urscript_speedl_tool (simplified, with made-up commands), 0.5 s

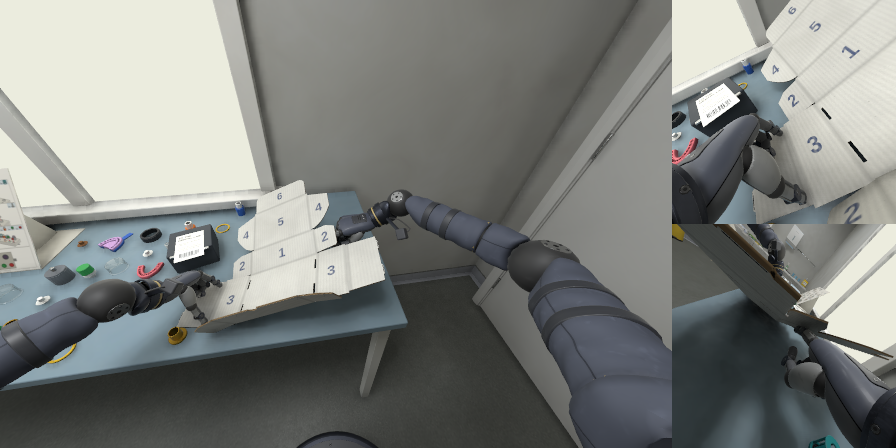R 13 497 465, -32 95 -3, -94 -32 -10, 0, tips 30 83 87, 31 144 96, 5 41 64, -10 37 59, -21 38 55. L -331 535 322, 31 95 2, 5 0 -100, 63, tips 15 7 124, 15 -98 126, 6 -43 74, -10 -41 66, -22 -40 59. Base. Camera 551, 0 65 76, 100 0 0

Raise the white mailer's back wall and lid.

right: speedl(in_tool([-0.042, -0.046, 0.044, 0.01, -0.21, 0.56]), a=5)
right: rq_move(255)
right: set_thumb([0.000, 0.000, 0.000])
right: set_index([-0.024, -0.008, 0.013])
right: set_middle([0.000, 0.000, 0.000])
right: set_ring([0.000, 0.000, 0.000])
right: set_little([0.000, 0.000, 0.000])
left: speedl(in_tool([0.000, 0.000, 0.000, 0.00, 0.00, 0.00]), a=5)
left: rq_move(127)
left: set_thumb([0.000, 0.000, 0.000])
left: set_index([0.000, -0.001, -0.003])
left: set_middle([0.000, 0.000, 0.000])
left: set_ring([0.000, 0.000, 0.000])
left: set_little([0.000, 0.000, 0.000])
set_base([0.000, 0.000, 0.000])
